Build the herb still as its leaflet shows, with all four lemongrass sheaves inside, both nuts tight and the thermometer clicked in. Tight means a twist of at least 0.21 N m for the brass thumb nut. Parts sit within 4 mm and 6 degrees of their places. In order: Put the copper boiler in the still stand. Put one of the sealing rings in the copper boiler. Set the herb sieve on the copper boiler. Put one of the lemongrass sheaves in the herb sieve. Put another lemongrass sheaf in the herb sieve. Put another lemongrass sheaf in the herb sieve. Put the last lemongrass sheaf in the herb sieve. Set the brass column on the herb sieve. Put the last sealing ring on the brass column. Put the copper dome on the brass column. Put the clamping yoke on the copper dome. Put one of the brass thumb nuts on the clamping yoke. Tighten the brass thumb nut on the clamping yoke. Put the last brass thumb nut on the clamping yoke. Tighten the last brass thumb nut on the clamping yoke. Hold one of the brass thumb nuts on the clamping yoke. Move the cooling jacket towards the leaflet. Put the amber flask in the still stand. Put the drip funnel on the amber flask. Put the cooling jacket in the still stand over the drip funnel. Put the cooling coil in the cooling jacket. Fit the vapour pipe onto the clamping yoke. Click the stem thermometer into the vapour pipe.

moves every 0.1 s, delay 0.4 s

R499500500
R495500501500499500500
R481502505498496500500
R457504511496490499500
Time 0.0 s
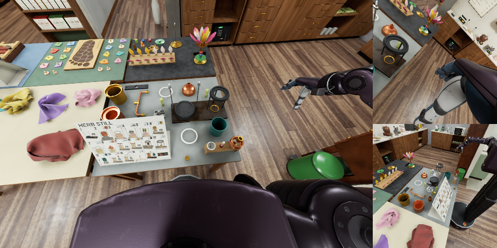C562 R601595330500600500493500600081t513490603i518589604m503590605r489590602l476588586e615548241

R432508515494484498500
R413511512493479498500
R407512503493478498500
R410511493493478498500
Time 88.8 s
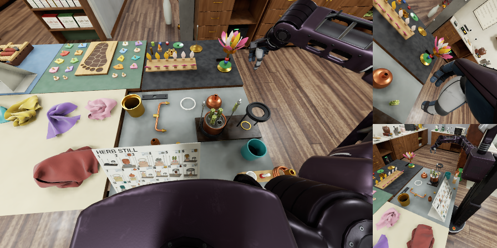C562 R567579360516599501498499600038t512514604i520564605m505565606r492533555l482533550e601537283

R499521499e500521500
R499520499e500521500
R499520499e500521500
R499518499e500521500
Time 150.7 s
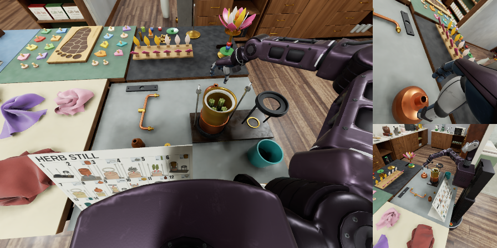C562 R538606369500600499428500570062t513502605i520576605m505577605r492534556l482533550e587544299

hold
hold
R499502500t500505500i500494500m500494500
R499504500t500502500i500499500m500498500
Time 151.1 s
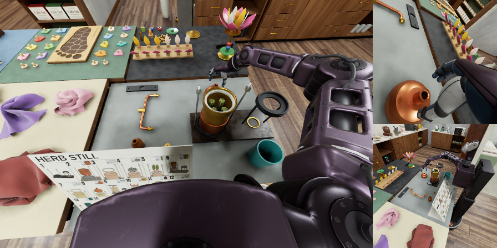C562 R538615373500600499425500566062t513502605i520576605m505577605r492534556l482533550e584551302

R499506499t500515500i500493500m500493499r500500498l500500499
R499506499t500504500i500496500m500495500r500499500l500501500
R499505499t500503500i500496500m500495500l501500500
R499506499501499500500t500504499i500497500r500500501l501500500
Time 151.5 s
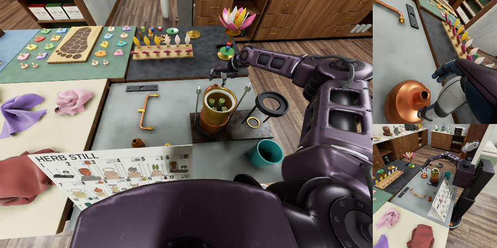C562 R539616373500600500425500566057t513504605i520573605m505574605r492534556l482533550e583551302

R499510499t501519496i499491499m500492498r500501498l500500498
R500514499t500505500i500496500m500496500r500501500l499500500e497507502
R500512500t500495501i500501500m500501501l500500501
R499508499t499489501r500500501
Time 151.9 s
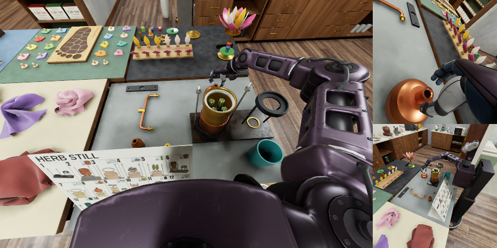C562 R538618373500600500425500566046t513510605i520569605m505568605r492533556l482533550e583553302

R498504499t500494500
Rt500498500
hold
hold
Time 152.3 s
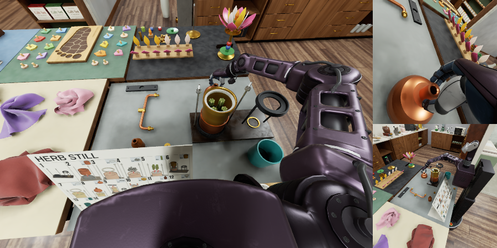C562 R539623373500600500425500566038t513515605i520565605m505565605r492534555l482533550e582555303

Rt500506500i500495500m500494500
hold
Rt500505500i500495500m500494500
Rt500505500i500495500m500494500
Rt500504500i500495500m500494500
Rt500504500i500495500m500494500
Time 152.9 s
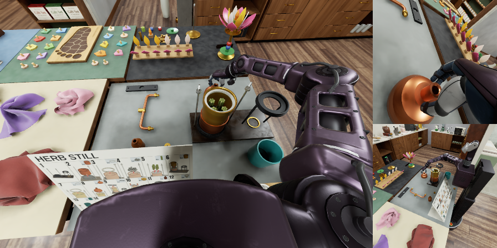C562 R538624373500600500425500566040t513513605i520566605m505566606r492534556l482533550e582556303

Rt500505500i500495500m500494500
Rt500505500i500495500m500494500
Rt500500499i500497500m500499499
Rt500509498i500497499m500495498r500500499l500500499
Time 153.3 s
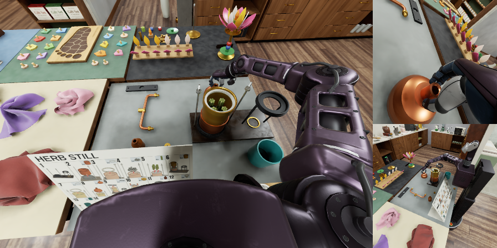C562 R538624373500600500425500566025t513520605i520558605m505556606r492534556l482533550e582556303

Rt501517495i499493498m500492496r500500497l500500498
Rt502523493i499491497m499489495
Rl501500498
Ri498490497m499488495r500500498l501500498
R499497499t502518494i498491497m500490496r500500498
R499493499t502515496i499493498m501491497r500500498l500500498
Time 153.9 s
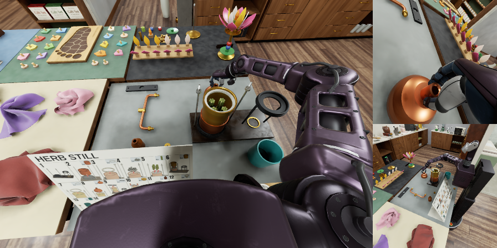C562 R538624373500600500425500566019t513522604i520554605m505553606r492534554l482533549e582556303

R499484499r500500498l500500498
R499474499t501517495i499492498m500490496r500500498
R499474499t501520493i498491497r500500498l500501498
R499485499t501522493i498490497m499489495r500501498
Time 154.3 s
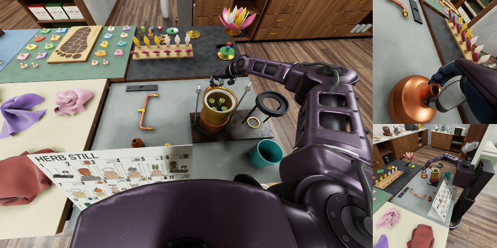C562 R538624373500600500425500566018t513523604i520554605m504553606r492534551l483533547e582555302

hold
R499498499l500501499
Rr499501499
hold
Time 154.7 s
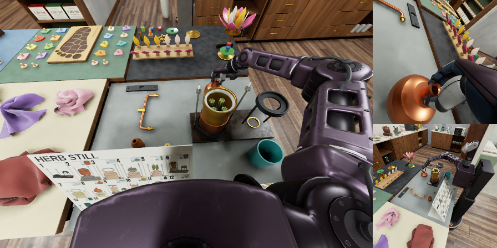C562 R538616373500600501425500566019t513523605i520554605m505553606r492534549l482533545e583551302

hold
hold
hold
hold
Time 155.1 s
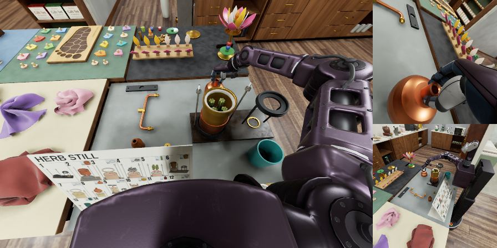C562 R538615373500600500425500566018t513523605i520554605m505553606r492535548l482535543e583551302

R499475498500499500500
R499451498500497500500e504474497
R498439499500496500500
R498440499500496500500
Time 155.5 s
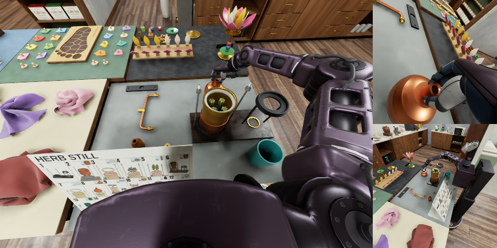C562 R538615373500600500425500566018t513523605i520554605m505553606r491535547l482535543e583551302

R498441498500496500500
R499441495500495500500
R497443487499495500500e502474493
R495447478499496500500e507475488
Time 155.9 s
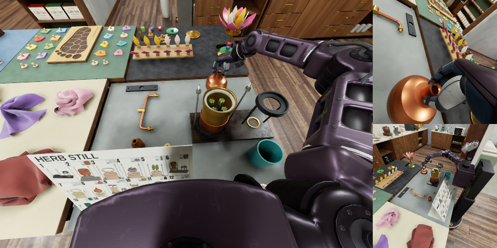C562 R538597373500600500422500562018t513523605i520554605m505553606r491535547l482535543e585541300

R493455466500496500500e514478482
R491465456500496500500e520484476
R490476449500496500500e522490474
R489483445499495501500e522495474
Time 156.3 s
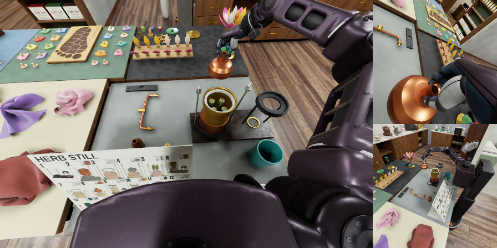C562 R538573370500600500418500557018t513523605i520554605m505553606r491535547l482535543e586531297

R489488444499495501500e521498474
R489490443499496500500e519498474
R489494444499496500500t500521493i498489496r500501499
R489501448499496501500
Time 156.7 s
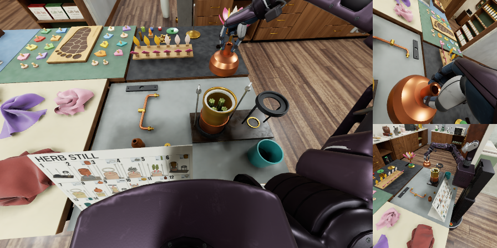C562 R534560352500600501415499553018t513523605i520554605m505553606r491535547l482535543e595526287

R492514463499496501500
R495524480
R497519492
hold
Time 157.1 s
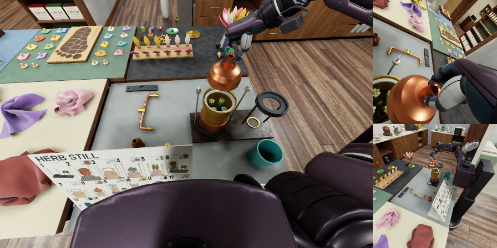C562 R530557329499600501412499547018t513523605i520554605m505553606r491536547l482535543e603526277

hold
R499499499
hold
hold
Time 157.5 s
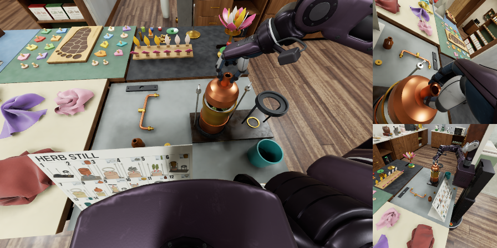C562 R529564321499600500411499545018t513523605i519554605m505553606r491536547l482535543e604529275

hold
R499500500
hold
hold
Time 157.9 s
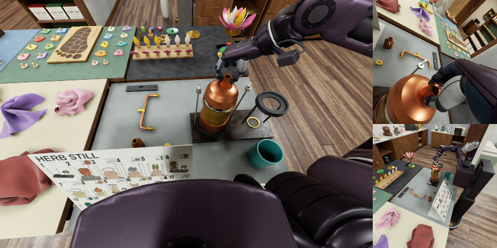C562 R529565321499600500411499545018t513523605i519554605m505553606r491536547l482535543e605530275

hold
R499501499502500499500
R500504498503500498500
R500507498
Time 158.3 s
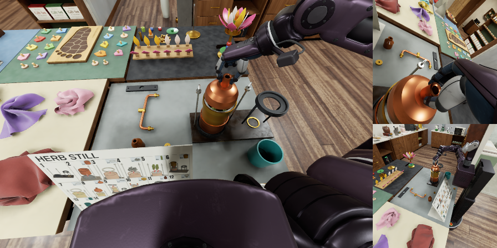C562 R529565321499600500411499545018t513523605i519554605m505553606r491536547l482535543e605530275

R500508499
R499508500
R498507499
R498504499
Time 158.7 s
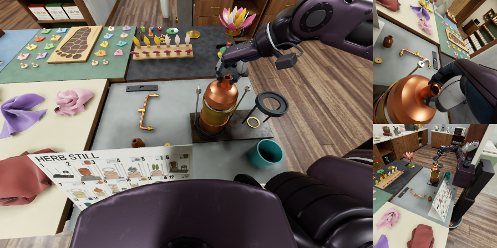C562 R529566321500600502411499545018t513523605i519554605m505553606r491536547l482535543e605530275

hold
hold
R499500499t500511497i499495498m500494497
Rt500499500i500499500m500499500
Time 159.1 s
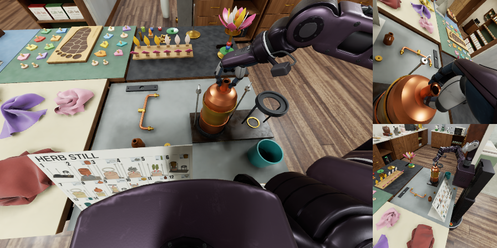C562 R529570321500600502411499545018t513523605i519554605m505553606r491536547l482535543e605532275

Rt500498500i500502500m500502500
Rt500496500i500504500m500504500
Rt500491500i500510500m500512500r500500501l500500501
Rt500492500i500509500m500512499r500497503l500499503
R499500500t500496500i500505500m500507499r500498505
Rm501501500r500499503l501499504
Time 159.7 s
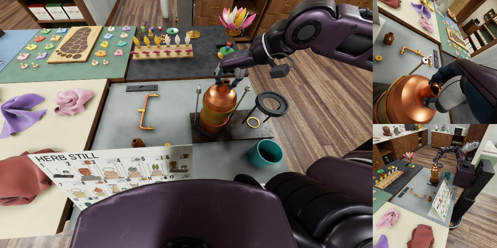C562 R529570321500600502411499545023t513520605i520556605m505555606r491536547l482535543e605532275

Rm501499500r500500502l500500503
Rr500501503
hold
Rr500500502l500500501
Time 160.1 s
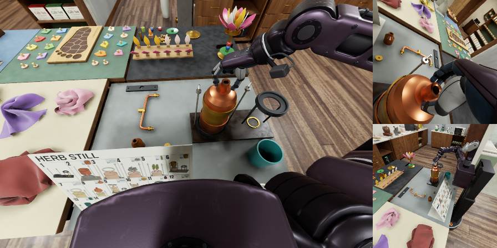C562 R529570321500600502411499545040t512513605i520565605m505566605r491534551l482534546e605532275

hold
Rr500500501
Rr500500501
R500489500500501500500t500490500i500510500m500510500
R501469501500504500500e498487497
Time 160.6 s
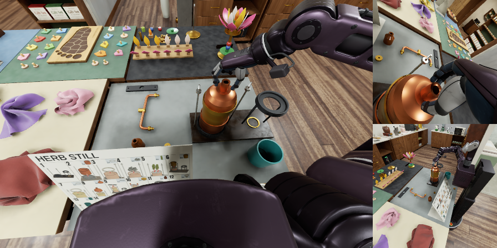C562 R529570321500600502411499545039t512514605i520565605m506565605r491534554l481534549e605532275

R505459505500510500500e498483495
R513464512500516500500e499487494
R521475519500519500500t500499500
R526483523500520500500
R528488525500520500500
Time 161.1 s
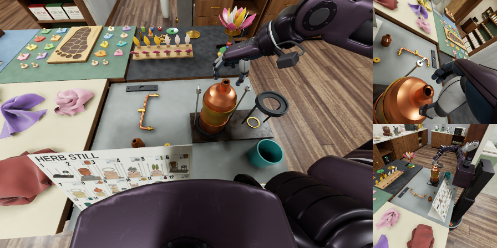C562 R531560322500600502414499551057t512505605i520574605m506574605r491534555l481534549e605527274

R528490526500520500500
R528491526500520499500
R528491525500520499500
R521493519501516499500
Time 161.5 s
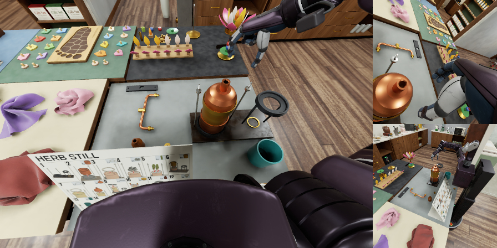C562 R541552332500600501431499573059t512504605i520575605m506575605r491534555l481534549e605526272

R511497510
hold
R499500499500500500500
R498500499
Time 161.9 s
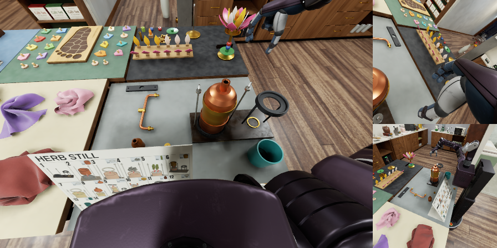C562 R552548341501600501453499589059t512504605i520575605m506575605r491534555l481534549e605525272

hold
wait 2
B500502506
B499504516
B499507528
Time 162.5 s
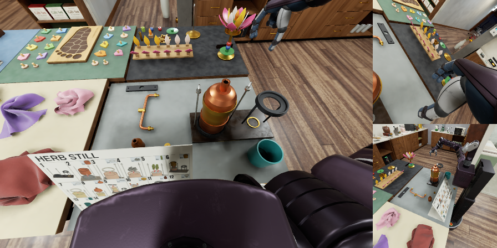C562 R553548342501600501455499589059t512504605i520575605m506575605r491534555l481534549e605525272

B499510540
R498499500 B498513550
B497516559
B497518566
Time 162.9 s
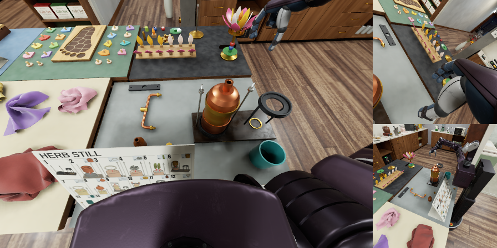C562 R553548342501600501455499589059t512504605i520575605m506575605r491534555l481534549e605525271

B497519572
B496520577
B496521580
B496521582
